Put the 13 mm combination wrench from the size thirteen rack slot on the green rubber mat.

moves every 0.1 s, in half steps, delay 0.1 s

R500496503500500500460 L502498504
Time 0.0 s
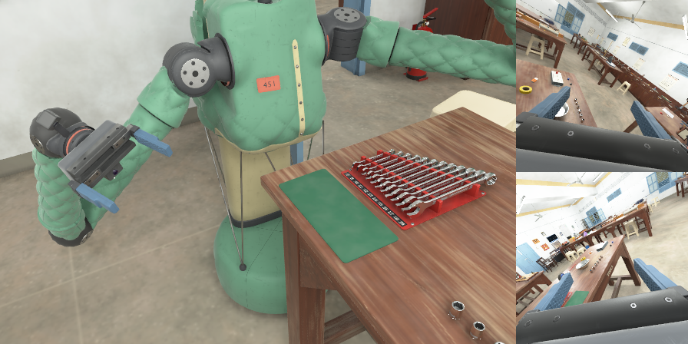C537 R450592373581507442442526423110e355691457 L596544422485509401405470511110e681627520

R508498507499498502460
R521498513499496504460
R543502524498490509460
R568504535498484514460
R585508542497478519460
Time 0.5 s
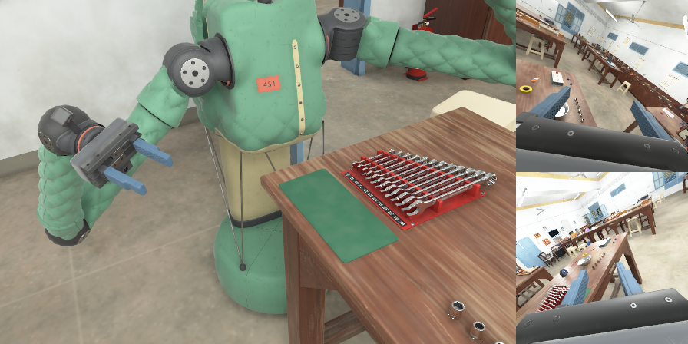C537 R456593376584511446446522419041e354689455 L596544422486509401405471511110e681627520

R591508548496476520477
R596512551497476521500
R597512553496476523500
R596510551496474523500e518442431
R596512551497474521500
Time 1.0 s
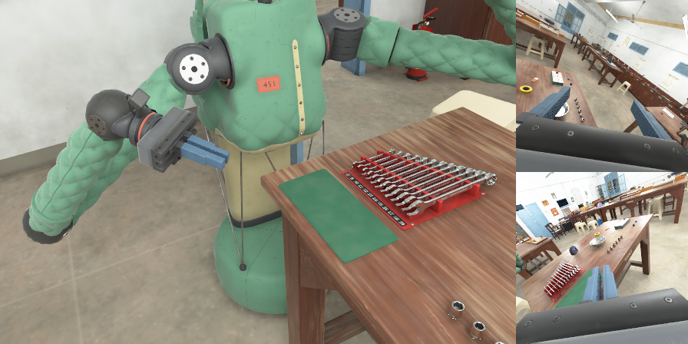C537 R482597388590527465461510408006e351673443 L596544422486509401405471511110e681627520

R593512549496476520500
R591512550496476520500
R591512550497476521500
R594514550497474521500e603490415
R596516551496474523500e613494418
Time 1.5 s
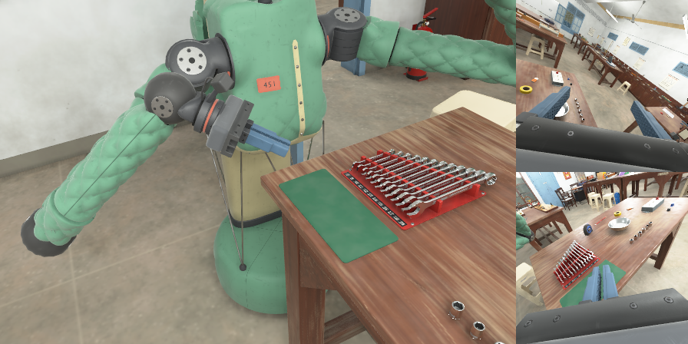C537 R508602401588544484482502402006e365662422 L596544422486509401405471511110e681627520

R596518551496474523500
R593516552494474522500
R591520550496474520500
R590522549497476521500
R586524548497476521500
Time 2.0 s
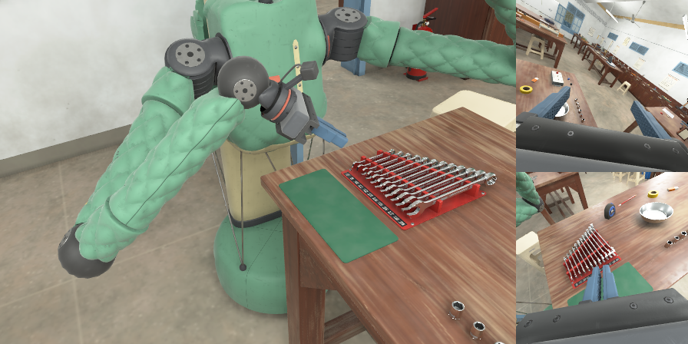C537 R534608414579562503507497400006e396658402 L596544422486509401405470511110e681627520

R588526548497476521500
R584530547496476520500
R583534545496476520500
R581542544497476521500 L496496502
R571550540496478520500e597504495
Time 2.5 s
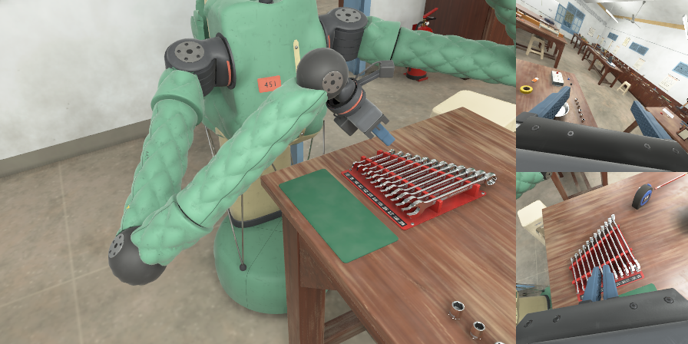C537 R561619427559578519533498406006e433652391 L597544422486509401405470511110e681627520

R559556533497482516500
R540552524499488510500
R521540513499494504500
R508524507
hold
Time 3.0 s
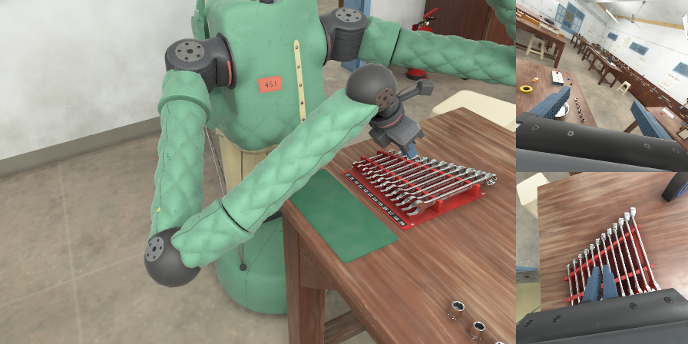C537 R572631432550583523542500409006e444655392 L596544422485509401405470511110e681627520

R499498502500500500500
R497496500
hold
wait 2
R496496502
R495494503
